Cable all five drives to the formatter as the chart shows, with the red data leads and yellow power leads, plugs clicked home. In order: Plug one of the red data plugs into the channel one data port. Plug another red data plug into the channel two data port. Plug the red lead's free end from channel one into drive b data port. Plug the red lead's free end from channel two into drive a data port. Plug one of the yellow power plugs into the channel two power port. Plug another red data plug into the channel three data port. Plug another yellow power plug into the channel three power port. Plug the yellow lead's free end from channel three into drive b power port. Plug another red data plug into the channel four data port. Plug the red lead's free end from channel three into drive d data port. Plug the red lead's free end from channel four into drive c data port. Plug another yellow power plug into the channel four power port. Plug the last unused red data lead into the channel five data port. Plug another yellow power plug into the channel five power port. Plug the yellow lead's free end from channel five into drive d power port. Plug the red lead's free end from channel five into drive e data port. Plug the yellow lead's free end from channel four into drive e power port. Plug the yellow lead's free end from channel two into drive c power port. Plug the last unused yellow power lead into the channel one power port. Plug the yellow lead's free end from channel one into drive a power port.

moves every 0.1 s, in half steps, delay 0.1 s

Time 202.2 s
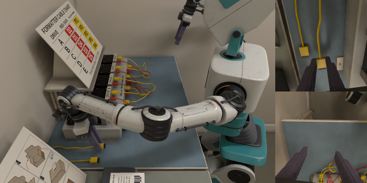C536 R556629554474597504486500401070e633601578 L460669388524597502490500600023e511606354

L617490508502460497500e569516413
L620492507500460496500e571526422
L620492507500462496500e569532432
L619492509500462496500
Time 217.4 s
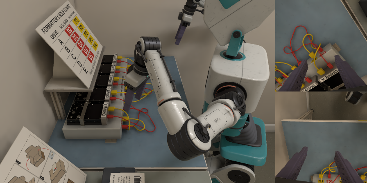C536 R556629554474597503486500401070e633601578 L492631409478596515444500417070e529600335

hold
hold
L500500500
hold
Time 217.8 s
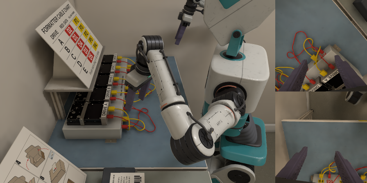C536 R556629554474597504486500401070e633601578 L493629406480597516438500421070e530601334

hold
hold
hold
hold
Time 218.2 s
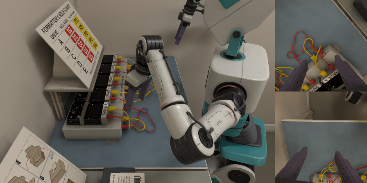C536 R556629554474597504486500401070e633601578 L494629406480597516438500421070e530601334

hold
hold
hold
hold
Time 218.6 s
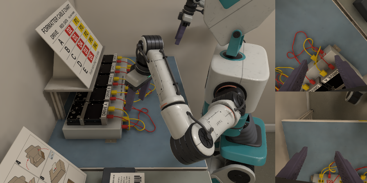C536 R556629554474597504486500401070e633601578 L493629406480597516438500421070e530601334

done
